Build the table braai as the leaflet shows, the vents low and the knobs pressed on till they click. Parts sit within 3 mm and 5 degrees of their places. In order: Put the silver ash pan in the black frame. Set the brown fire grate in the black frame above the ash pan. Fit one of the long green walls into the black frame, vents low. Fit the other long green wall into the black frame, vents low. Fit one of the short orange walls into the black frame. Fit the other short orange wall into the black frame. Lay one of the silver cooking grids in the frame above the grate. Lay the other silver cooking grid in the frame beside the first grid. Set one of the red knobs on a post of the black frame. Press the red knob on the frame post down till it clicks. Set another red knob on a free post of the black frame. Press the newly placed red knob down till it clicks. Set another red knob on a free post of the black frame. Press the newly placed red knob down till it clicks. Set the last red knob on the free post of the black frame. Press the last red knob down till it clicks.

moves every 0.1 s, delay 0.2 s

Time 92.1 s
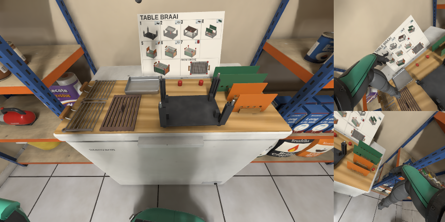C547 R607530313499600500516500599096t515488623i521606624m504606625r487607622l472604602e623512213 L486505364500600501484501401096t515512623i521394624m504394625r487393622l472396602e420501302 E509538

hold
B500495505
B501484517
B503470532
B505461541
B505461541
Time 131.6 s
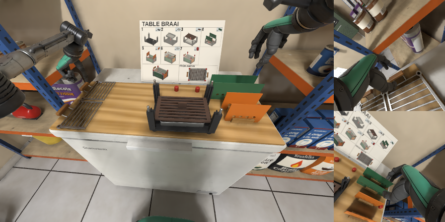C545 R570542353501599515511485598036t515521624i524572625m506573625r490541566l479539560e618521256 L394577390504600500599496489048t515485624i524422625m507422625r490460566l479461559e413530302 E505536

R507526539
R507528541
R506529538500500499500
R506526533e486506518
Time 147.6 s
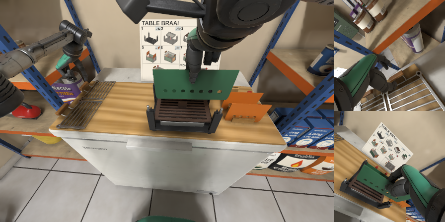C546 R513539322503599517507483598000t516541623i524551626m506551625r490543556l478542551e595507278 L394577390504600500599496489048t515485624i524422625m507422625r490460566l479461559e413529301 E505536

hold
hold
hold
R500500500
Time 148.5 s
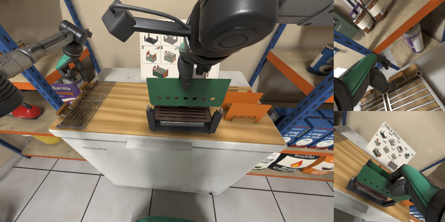C546 R510543320502599516507484598000t516541623i524551626m506551625r490543556l478542551e593507280 L394577390504600500599496489048t515485624i524422625m507422625r490460566l479461559e413529301 E505536

R500511500
R500510500
R500509499
R500507499
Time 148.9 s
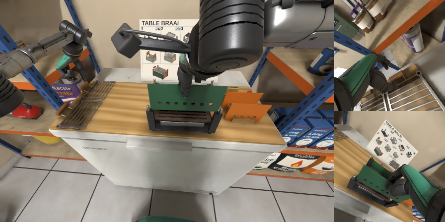C546 R510548320500599516507484598000t515541623i524551626m506551625r490543556l478542551e594510280 L394577390504600500599496489048t515485624i524422625m507422625r490460566l479461559e413529301 E505536

R500505499
R500503499
hold
hold
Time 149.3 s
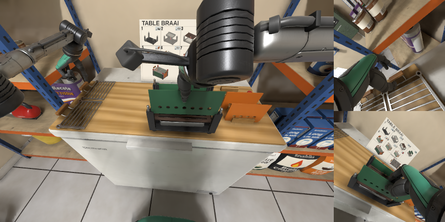C546 R510552320500599516507484598000t515541623i524551626m506551625r490543556l478542551e594512281 L393577390504600500599496489048t515485624i524422625m507422625r490460566l479461559e413529301 E505536

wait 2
R500500500
R499503500
R499508499i490465476m497473480
R500513499e498503501
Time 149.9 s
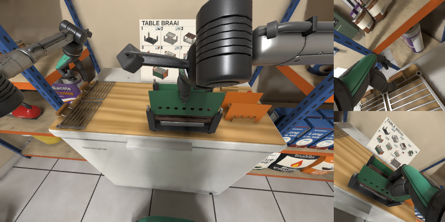C546 R510553320500599516507484598000t515541623i524551626m506551625r490543556l478542551e594512281 L393577390504600500599496489048t515485624i524422625m507422625r490460566l479461559e413529301 E505536

R500518499e500504501
R500521499
R500523499
R500522500
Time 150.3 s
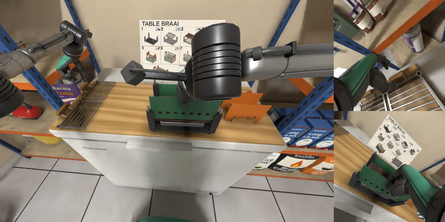C545 R510559320500599516507484598000t515541623i524551626m506551625r490543556l478542551e594514281 L393577390504600500599496489048t515485624i524422625m507422625r490460566l479461559e413530301 E505536

R500520500
R500515499
R500510499
R500505499
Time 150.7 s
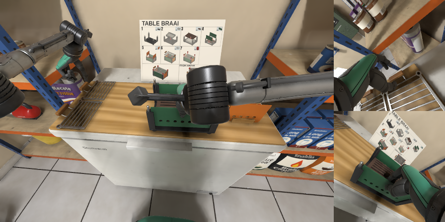C546 R510569320500599516507484598000t515541623i523551626m506551625r490543556l478542551e594519283 L394577390504600500599496489048t515485624i524422625m507422625r490460566l479461559e413530301 E505536

hold
Rt509550460i490465475
hold
hold
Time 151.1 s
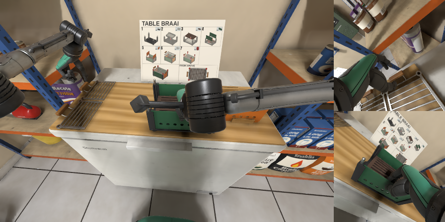C545 R510572320500599516507484598000t515540623i523551625m506551625r490543556l478542551e594520283 L393577390504600500599496489048t515485624i524422625m507422625r490460566l479461559e413530301 E505536

R500501500t503530485i495480490m498485491
R500500500t500501500i500501500m500499500
Rt500499500m500501500
R500499500i500502500m499502500
R500495500t500499499i500501500m499502499
R500489500t500499499i500502500m499502500e499493499
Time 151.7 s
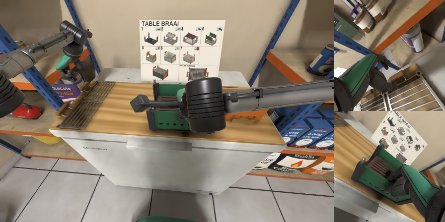C545 R510571320500599516507484598000t515538624i524553626m507553626r490543556l478542551e594520283 L394577390504600500599496489048t515485624i524422625m507422625r490460566l479461559e413530302 E505536

R501479500t500493499i500508499m500508499r500500503l500499503e500488497
R502470500500501500500t500488500i500512499m500512500r500499504e503484495
R510468504t500485501i500516500m500516500r500498507l501498506
R519471509i500512500l501499503
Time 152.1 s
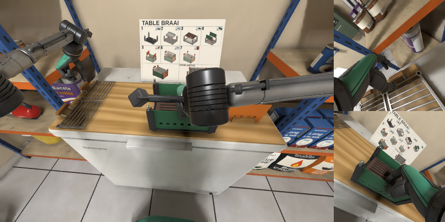C546 R510567320500599516507484598006t515536623i523556626m506556625r490543557l478542551e594517282 L394577390504600500599496489048t515485624i524422625m507422625r490460566l479461559e413529301 E505536

R532481515499500500500r500500503l500500502
R543490519499501500500r500500502l500500502
R549498522r500500502
R551501523
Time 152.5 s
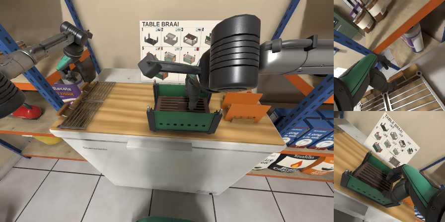C545 R518556324501599516508484598035t515521624i523572625m506572625r490541563l478540556e601515277 L394578390504600500599496489048t515485624i524422625m507422625r490460566l479461559e413530302 E505536

R551503523500501499500t500501500r500500502l500500501e526509469
R550505522e522507470
R550507523
R550508523499501500500l501499501
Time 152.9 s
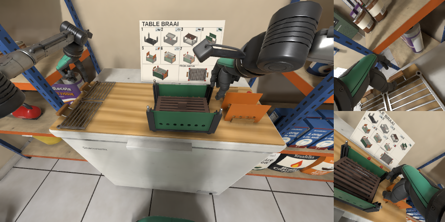C545 R539556334501599515509485598037t515521624i523572625m506572625r490541565l478540558e614519263 L394577390504600500599496489048t515485624i524422625m507422625r490460566l479461559e413530302 E505536

R548510521
R543509519
R532510514500501499500
R521510509
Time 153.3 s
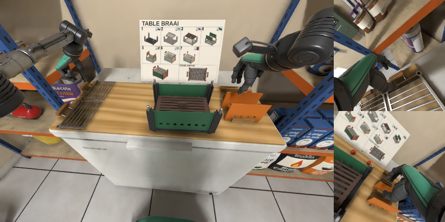C545 R561559343501599514510486599036t515522624i523572625m506572625r490541566l479539559e620523253 L393577390504600500599496489048t515485624i524422625m507422625r490460566l479461559e413530301 E505536

R510509504
R503505501
R500502500
hold
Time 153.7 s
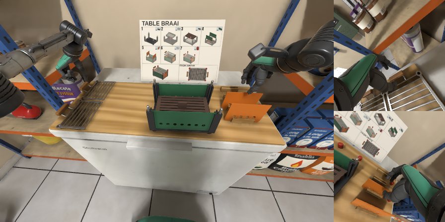C546 R571563347502599513510487599036t515522624i523572625m506572625r490541566l479539560e621526250 L394577390504600500599496489048t515485624i524422625m507422625r490460566l479461559e413530301 E505536

hold
R499503500t500502500i500498500m500497500
R499507499t500505500i500496500m500495500
R499514499m500495500
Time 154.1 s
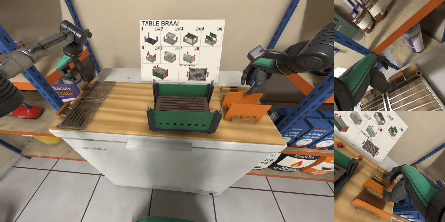C546 R571564348502599514511486598036t515522624i523572625m506572625r490541566l479539560e621526250 L393577390504600500599496489048t515485624i524422625m507422625r490460566l479461559e413530301 E505536

R500518499501499500500t500504500i500496500m500495500
R500520499t500504500i500496500m500495500e500502499
R500519500i500496500m500495500
R500513500t500504500i500496500m500495500
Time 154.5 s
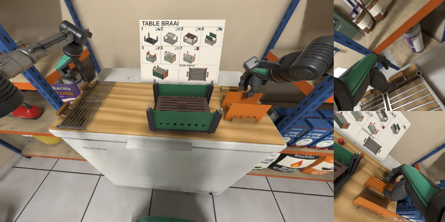C546 R571571347502599514510486599025t515527624i523567625m506566625r490541566l479539560e622527249 L394577390504600500599496489048t515485624i524422625m507422625r490460566l479461559e413530301 E505536

R500508499t500504500i500496500m500495500
R500503500i500496500m500495500
Rt499504500i500496500m500495500
Rt499504500i500496500m500495500
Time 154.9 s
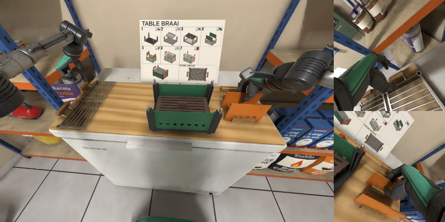C545 R571576347502599514510486598015t516531624i523562625m506560626r490541566l479539560e622528249 L394577390504600500599496489048t515485624i524422625m507422625r490460566l479461559e413530301 E505536

Rt500504500i500496500m500495500
Rt500504500i500496500m500495500
Rt500504500i500496500
Rt500504500i500495500m500499499
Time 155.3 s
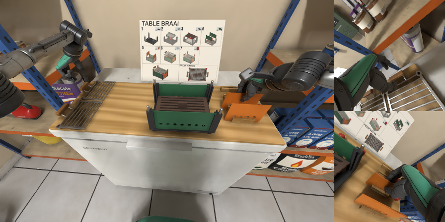C545 R571576348502599514510486598005t515536624i524558625m506554626r490541566l479539560e622528249 L394577390504600500599496489048t515485624i524422625m507422625r490460566l479461559e413530301 E505536

Rt500499500i500495500
Rt501511496i499496498m500493496r500500499
Rt504534483i496486493m499482490r500500497l500500498
Rt509550464i494476485m497473482
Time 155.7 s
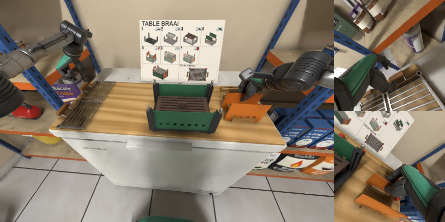C545 R571576348502599514510486598001t515537625i524553626m506553626r490541566l479539560e622528249 L394577390504600500599496489048t515485624i524422625m507422625r490460566l479461559e413530301 E505536

Rt511553457i494473483m497471478r500500497l501500497
R500498499m497470478r500500497
R500495499t510551458l501501497
R499491499r500500497
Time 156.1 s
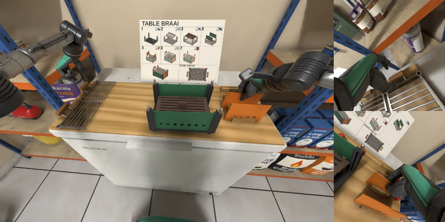C546 R571576348502599514510486599000t515541623i523552625m506552625r490541563l479539557e622528249 L394577390504600500599496489048t515485624i524422625m507422625r490460566l479461559e413530301 E505536

R497485499500498500500r500500497l500500498
R493479499500496500500m496470477l500500498
R485474498500492500500r500501497l500500498
R478473497500487500500
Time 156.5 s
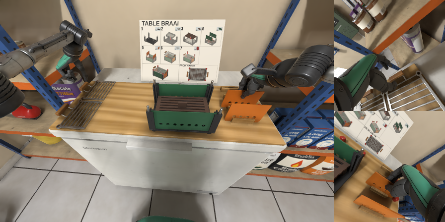C546 R570572347501599514508486599000t516541623i523552625m506552625r491540560l479540554e622528249 L393577390504600500599496489048t515485624i524422625m507422625r490460566l479461559e413530301 E505536

R472473497500484500500
R470474497500482501500r499501499l500501499
R468474497500481501500
R468474496500481500500e493489512
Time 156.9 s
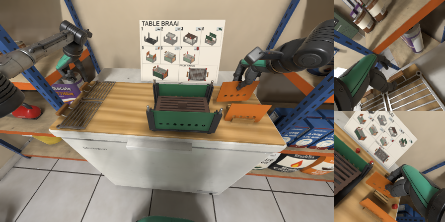C545 R560561347499599514488486598000t516541623i523552625m507551625r491541557l479540552e621525251 L393577390504600500599496489048t515485624i524422625m507422625r490460566l479461559e413530301 E505536

R468474496500481500500r500501499l500501499e492489513
R468474496500481500500e492490513
R468474497501481501500
R468475497501481500500
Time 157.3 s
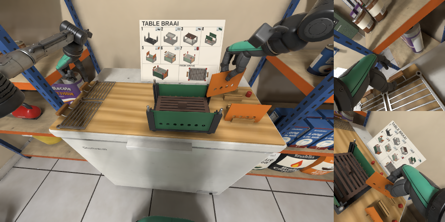C545 R546551345494599513461486591000t516541623i523552625m507551625r490542556l478541551e618522256 L393577390504600500599496489048t515485624i524422625m507422625r490460566l479461559e413530301 E505536

R469475497500481500500
R468475497500481500500
R467478496500481501500
R465483496500481501500
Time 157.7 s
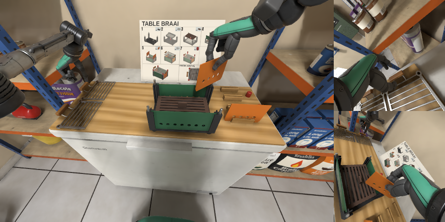C545 R532540344491599511437486576000t516541623i523552625m507551625r490543556l478542551e613518264 L394577390504600500599496489048t515485624i524422625m507422625r490460566l479461559e413530301 E505536

R464490496500481500500e480497521
R462495497500481500500e478497521
R461500497501481500500e476501522
R460503496501481500500e474503522
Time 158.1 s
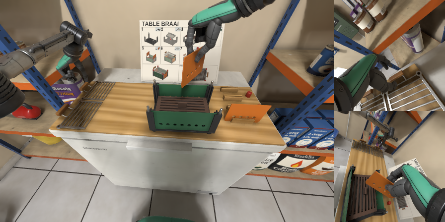C545 R517535343488599508418485555000t516541623i523552625m507551625r490543556l478542551e605517273 L393577390504600500599496489048t515485624i524422625m507422625r490460566l479461559e413530301 E505536

R460505496500481501500e473506521
R461505496500482501500e470506521
R463506496500483500500t509550459e469506519
R466505496500484500500e470505516
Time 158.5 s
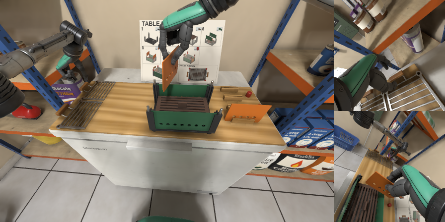C546 R500536341485599505406485530000t516541623i523552625m507551625r490543556l478542551e594517283 L394577390504600500599496489048t515485624i524422625m507422625r490460566l479461559e413529301 E505536

R473506497501487501500e477505511
R482508497501492501500
R492506499500496500500
R498504499
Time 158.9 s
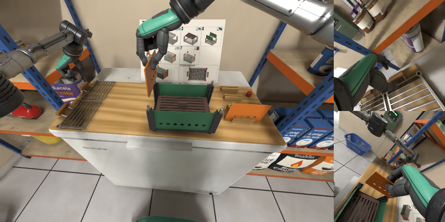C546 R486539340484599502402484509000t516541623i523552625m507552625r490543556l478542551e582520290 L394577390504600500599496489048t515485624i524422625m507422625r490460566l479461559e413530301 E505536

R501502499
hold
R500499500
hold
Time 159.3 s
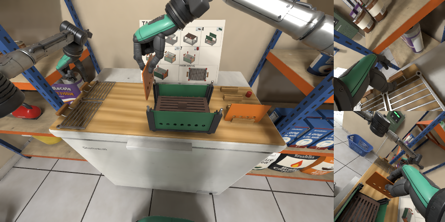C545 R485541340484599501401484507000t516541623i523552625m507552625r490543556l478542551e580521291 L394577390504600500599496489048t515485624i524422625m507422625r490460566l479461559e413530301 E505536

hold
hold
R501500499501500500500
R501502499501499500500
R501506499501498499500
